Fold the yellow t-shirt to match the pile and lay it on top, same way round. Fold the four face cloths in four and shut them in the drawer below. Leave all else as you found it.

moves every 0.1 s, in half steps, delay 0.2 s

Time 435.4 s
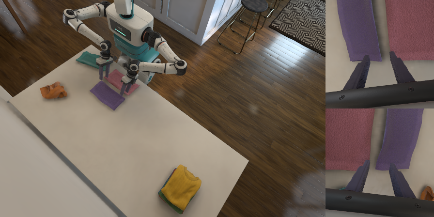C562 R407820480487593467441466426050e356739544 L448820447471594480558534574050e544754459

R477474484515500490500 L479474483513500491500e458474480
R478474481512500489500 L478474481513500491500
R476474482512500489500 L477474480512500489500
R478474481514500488500 L478476481512500489500
R478476481515500490500 L478474481512500489500
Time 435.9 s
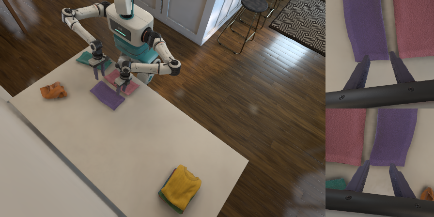C562 R401814476497597478439481423050e354739546 L443814443480598492561519577050e531748454

R478476481513500491500 L478474481512500489500
R478476481512500492500 L479476483513500491500
R487484487507500496500 L485486488508500494500
hold
R500500500
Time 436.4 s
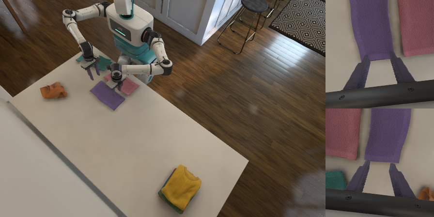C562 R396807471505599490438495422050e356741544 L437807439489599503562505578050e519744450

hold
hold
hold
R477494501501488502540
R452488501503474505500
R445484501506470505500
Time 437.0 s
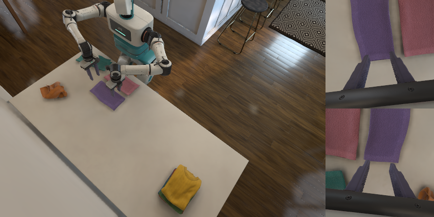C562 R395807471505599489439494421050e355740544 L437807439489599503562505578050e519745450

R445484501504470507500
R444484499504470507500
R444486499504470507500
R447486500504470507500
R445486501506472508500
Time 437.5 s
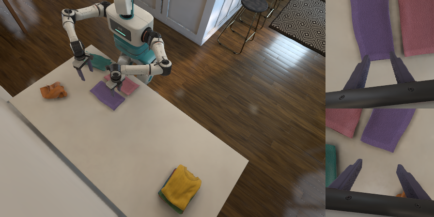C562 R379803471501600495467496406090e354740546 L437807439489599503562505578050e519744450

R445486501506472508500
R446486498504470507500
R446488498503470508500
R448490494503470508535
R448492492502470506500
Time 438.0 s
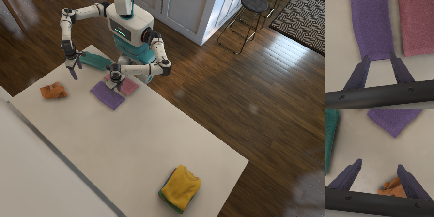C562 R363799471496600499495499400090e354739546 L437807439488599503562505578050e519745450

R453496488499470506500
R454498485497472507500
R453498484497472507500
R454500483497472507500
R456502482497472507500
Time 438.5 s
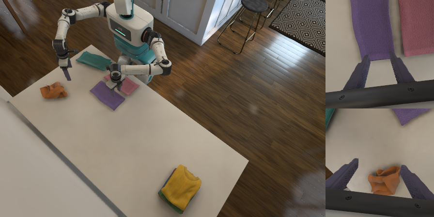C562 R351798468491600497521499402125e355740545 L437807439489599503562505578050e519744450

R456500482498470504500
R454500483498470504500
R454500483497472507500
R456500482497472507500
R456500482496472505500
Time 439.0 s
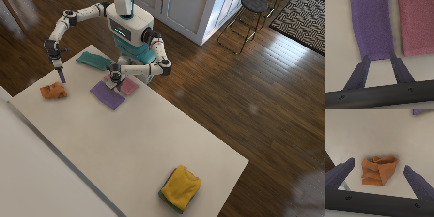C562 R339798464488599492547498412125e357741542 L437807439489599503562505578050e519744450

R455500480496472505500
R455500480497470507500
R459500482497472507500
R473500489498484504500
hold
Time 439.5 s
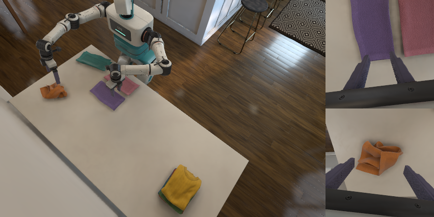C562 R326798459487598486570499428125e364744536 L437807439489599502562505578050e519744450

hold
hold
R489500502498504504465 L471496510495504503490
R480502506496506505500 L440490519490510507500
R473504511495508506500 L426490523488512508500
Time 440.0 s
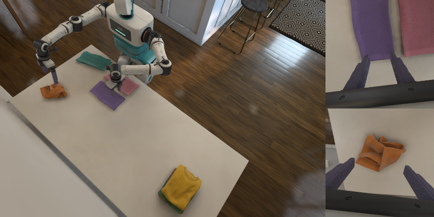C562 R324798458486598485572500431125e364744536 L436807439488599502562506578050e517744450

R474502508495508506500 L428492522490510507500
R477502509495508506500 L430490521490510507500
R477502509495506506500 L430490521488510508500e452484501
R477502509495506506500 L429490524490512510500e449484503
R477502509496508505500 L430490521490512510500
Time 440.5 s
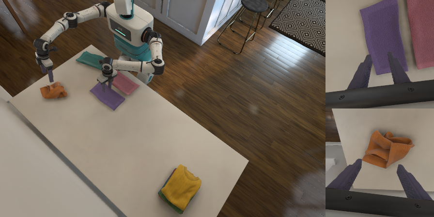C562 R317799460479596481567501426090e354744544 L417805445482598494569517570040e503741449

R477504509496508505500 L430490521490510510500
R478504507495508506500 L430492521490510510500
R478506507495506506500 L431494520488510508500
R477506506495506506470 L432496517488510508490
R479510505496506505500 L435500515490510510500
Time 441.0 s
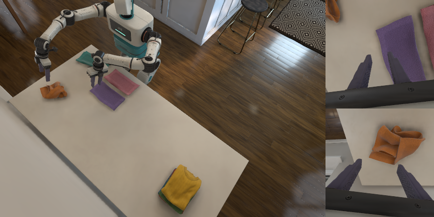C562 R311800462472594479562501421090e349744550 L397802451473595486574530560040e489739451

R479514505496506505500 L439502513491510511500
R481516501496506505500 L440506512492510513500
R481518501496506505500 L441508509492508513500
R481518501498504504500 L441508506491508511500
R481518501498504504500 L441508506491508511500
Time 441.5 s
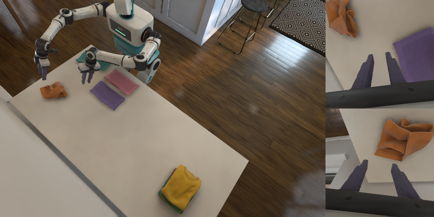C562 R305803463466591477557500418060e347746552 L380803455463591480576542550030e478741453

R481518501496506505500 L442508508492510513500e471506510
R481520501496506505500 L442510508492510513500
R481518501496504505500 L442510508491508511500
R481518501497506507500 L442510508491508511500
R481518501497506507500 L442508508491508511500
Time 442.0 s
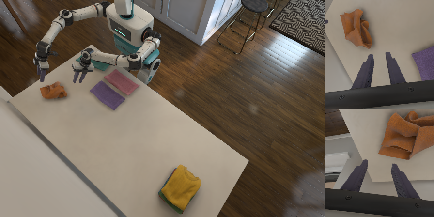C562 R300808464461589476553500415060e346748553 L363805457452585477575553540030e468743457

R483516500496504505500 L447506507492508510500
R488510501 L466504504496506508500
L488502501
hold
hold
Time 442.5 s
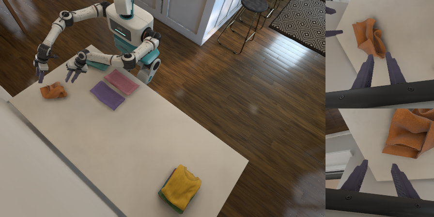C562 R296812464456587475550500413060e345750553 L351807459444579475572561532030e462746459

L496506501498496501500
L487510499496490505500
L484514498494488509500
L483514500494486509500
L481514501495486511500
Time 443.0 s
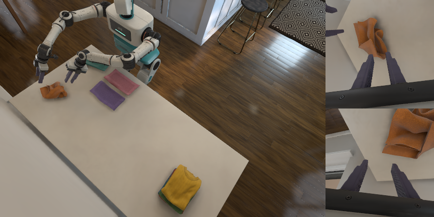C562 R296812464456587475550500413060e345750553 L349809458443577471569564534030e460747460

L480516499493484512500
L480516499492484510500
L480516499492484510500
L482516498492484510500
L482516498494486509500
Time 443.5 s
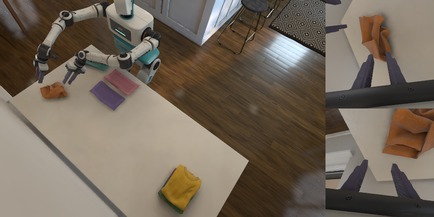C562 R296812464456587475550500413060e345750553 L343814458441568457556573539030e453751465

L484514498496488508500
L486512497496490508500
L486512493496494505500
L485516488
L485516486
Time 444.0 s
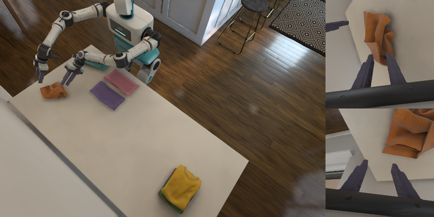C562 R296812464456587475550500413060e345750553 L339818457441562448546579541030e447756470

L487516487
L490510492
hold
hold
hold
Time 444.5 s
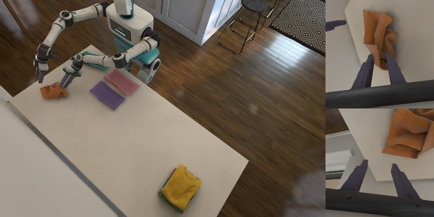C562 R296812464456587475550500413060e345750553 L336821455441562447546579541030e446759471

L492500496500500500495
L482500491500500500490
L482504491
L488506489500500500486
L490504490
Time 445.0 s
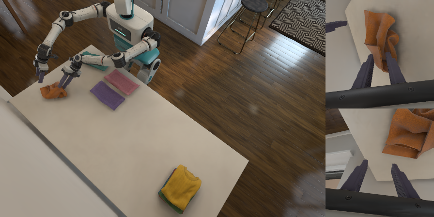C562 R296812464456587475550500413060e345750553 L333821453442562447546579541016e444760473

L490502492500500500496
L495500496
L498496497501500502488
L498494497
L496494498
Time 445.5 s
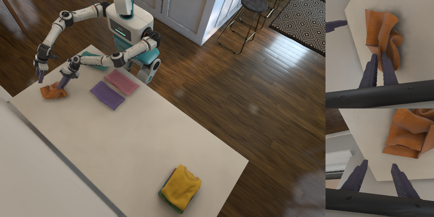C562 R296812464456587475550500413060e345750553 L331821451441562448546579541003e443761475

L496496498
L497496499
hold
hold
hold
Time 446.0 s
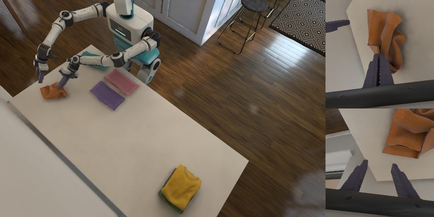C562 R296812464456587475550500413060e345750553 L331820451441562448546579541003e443761475

R499508496498500501500 L504498495499508498500
R499514491497500502500 L506496491501518497500
R499516491496500505500 L507496488502522496500
R499514491496498505500 L506496491504522495500
R498514494497498502500 L506494491504522495500
R498514494497500502500 L506494491502522496500
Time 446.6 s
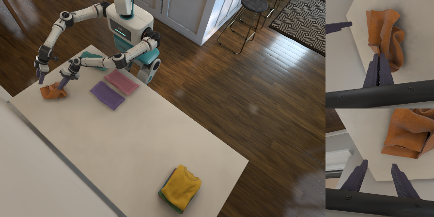C562 R296815462454585473551499414060e345752553 L332819449436564458554577535003e448759469

R499516491497498502500 L506496491502522496500
R500516490495498503500 L506498491501520494500
R499514491 L505496489501520494500
R499514491497498502500 L505494489502522496500
R499516491495498503500 L507494488502522496500
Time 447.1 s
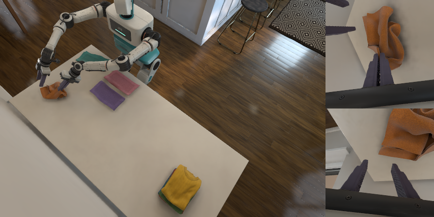C562 R296819460453583470551498414060e345754553 L333818447432567471562574525003e453758464

R497518492 L506496491502520496500
R497518492498500501500 L502498496502512499500
R496520491 L502500499500504500500
R494522492
R496524491
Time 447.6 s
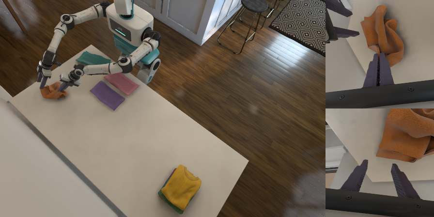C562 R295824458451581467552497415060e346758552 L334817445430569483567572517003e456759462

R496524491
R496522491
R497514495
hold
L500500500
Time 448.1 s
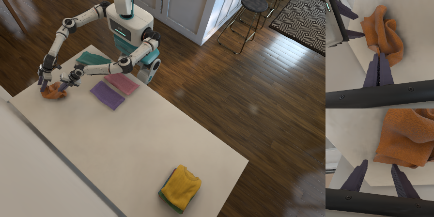C562 R294830455452581467552497415060e349762548 L334817445430569483567572517003e456759462

hold
hold
R499502498
R499506498
R501508497500498500500
R499508498
